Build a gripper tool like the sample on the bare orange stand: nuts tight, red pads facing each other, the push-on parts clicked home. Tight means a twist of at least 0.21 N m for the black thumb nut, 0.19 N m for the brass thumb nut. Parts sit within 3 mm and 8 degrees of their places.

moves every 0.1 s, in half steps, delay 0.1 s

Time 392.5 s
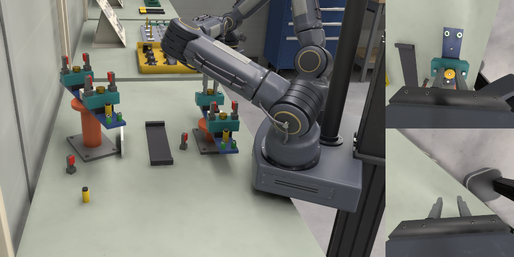C527 R539643646500600500581500441036e588528620 L520636590500600500598500518024e496570516

L501500498500500500500
hold
L501498498500496500500
L501498498500472500500e500500500
L500498497500444500500
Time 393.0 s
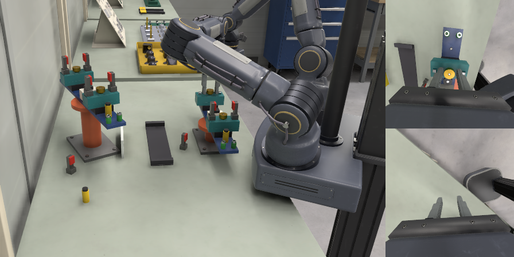C527 R539643646500600500581500441036e588528620 L521636591500600500598500519033e496570517

L501498496500432500500
L502498497500436500466
L501500498500460500500
L500500497502486501500
hold
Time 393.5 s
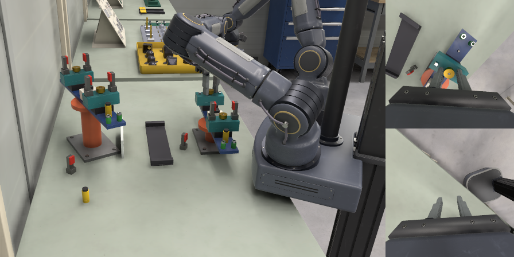C527 R539643646500600500581500441036e588528620 L521636591500600499577500564033e498567517

hold
hold
L501498498500504500500
L501498498500512500500e496512502
L501498498500524500500
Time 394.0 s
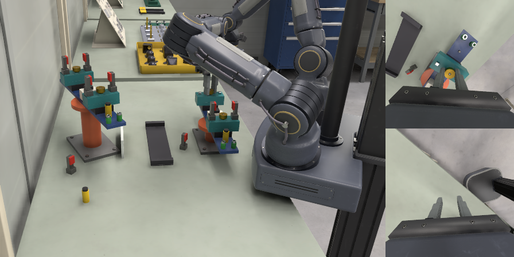C527 R539643646500600500581500441036e588528620 L521636590500600500576500565023e498566516

L501498498500532500500
L501498498500530500500
L502498497500518500500
hold
hold
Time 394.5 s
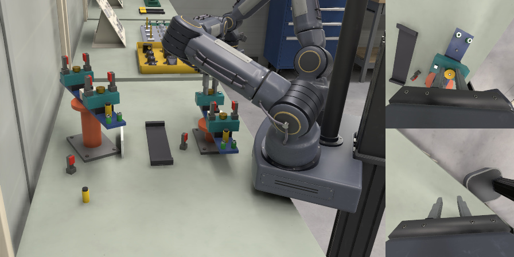C527 R539643646500600500581500441036e588528620 L520636591500600500587500549024e497568516

L502498497500504500510
L502498497500504500509
hold
hold
L502494497500500500500
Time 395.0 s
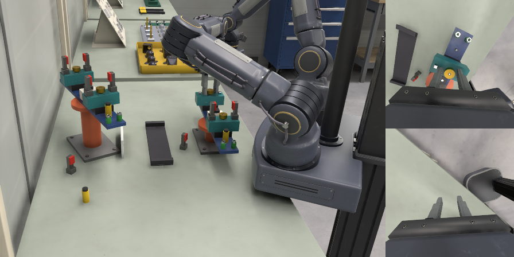C527 R539643646500600500581500441036e588528620 L521636590500600500588500547034e497568516

L499470492500496500500
L494448481500488500500
L480456446500466500500
L468478414500446500500e485470411
L461492393500436500500e486472392
